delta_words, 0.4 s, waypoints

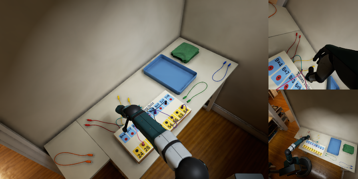R -124 900 500, 14 97 18, -76 -1 65, 14, tips 17 25 106, 18 64 107, 6 44 74. Base. Camera 1098, -6 79 61, 100 8 0

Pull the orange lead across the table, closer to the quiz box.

R left 118 down 21 near 44 tipaway 3 ccw 15 tipright 1 close 7t501505500i500500500m500499500 B500500500
